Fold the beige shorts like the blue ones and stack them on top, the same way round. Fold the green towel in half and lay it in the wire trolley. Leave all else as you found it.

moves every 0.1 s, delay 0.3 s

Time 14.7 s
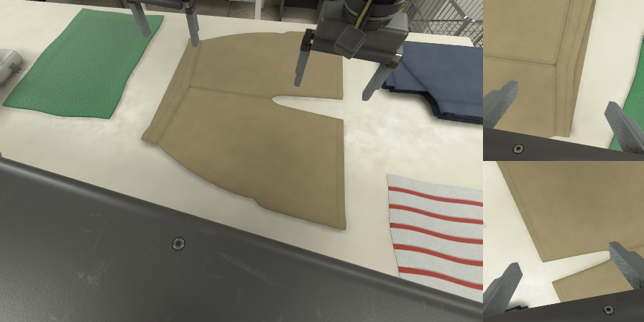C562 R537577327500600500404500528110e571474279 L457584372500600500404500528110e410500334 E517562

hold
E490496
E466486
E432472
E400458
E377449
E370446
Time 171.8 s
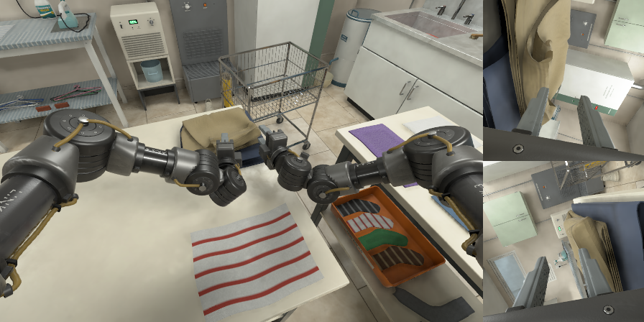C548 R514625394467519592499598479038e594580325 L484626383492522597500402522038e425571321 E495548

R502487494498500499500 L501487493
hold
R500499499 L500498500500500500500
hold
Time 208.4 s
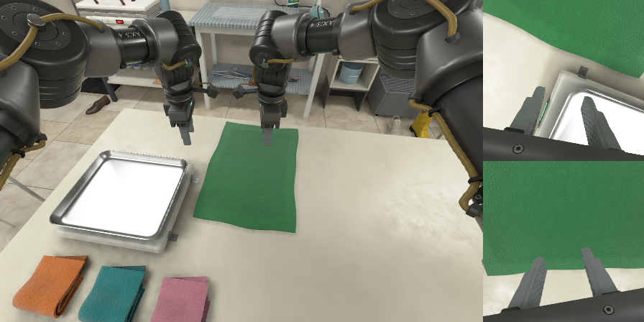C548 R515616377500600501501499600045e552526332 L458616377500600500500500400047e431531319 E495548

R498499499 L498499499 B508499474
B506499479
B504499486
R499500500500499500500 L499500499 B501499492
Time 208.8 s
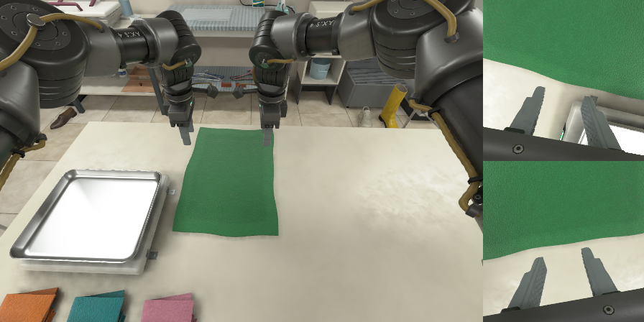C548 R515616377500600501501499600045e554526331 L458616377499600500500500400047e433531321 E495548

R499499499
hold
R499499499
hold
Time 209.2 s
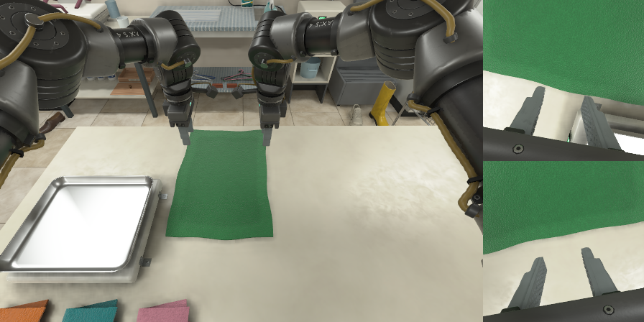C548 R515616377500600500500500600045e554526331 L457616377500600500500500400047e433531321 E495548

hold
L500500500
hold
hold
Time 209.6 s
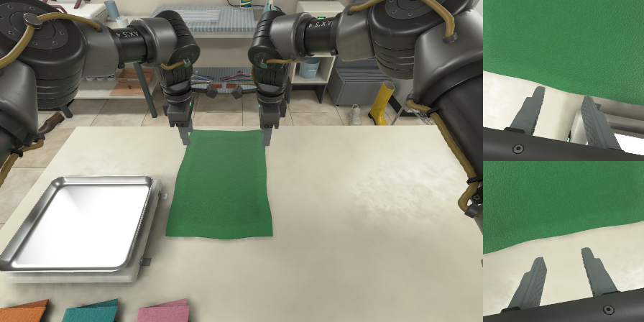C548 R515616377500600501500499600045e554526331 L457616377500600500500500400047e433531321 E495548

R499502499 L499502499 B500500500
R498505498 L498506498
R496510497 L496510497
R494513497 L494513497
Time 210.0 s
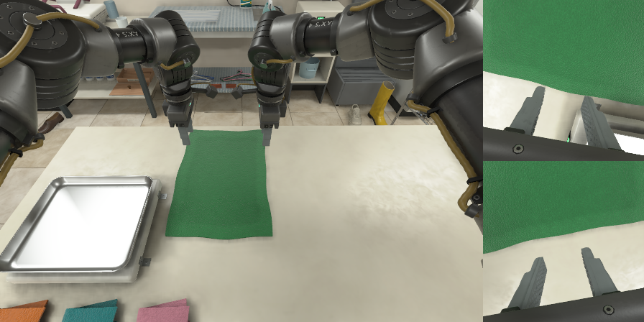C548 R515616377500600501500499600045e554526332 L457616377500600500500500400047e433531321 E495548

R493517496 L493516496
R493518496 L493519495
R494520496 L494520496
R495521496 L494521496
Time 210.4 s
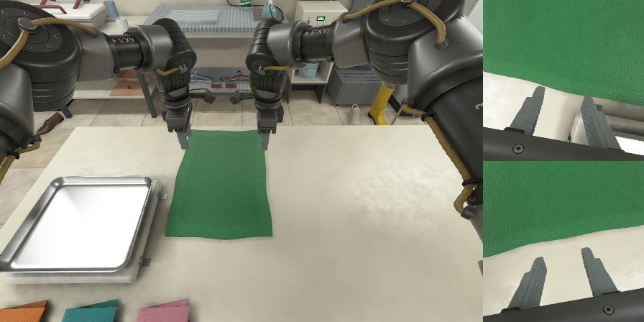C548 R513622376500600500500500600045e553530332 L455621376500600500500500400047e429534322 E495548

R495521497 L495521497
R496522497 L496522497
R496523497 L496524497
R497524498500501500500 L496524498
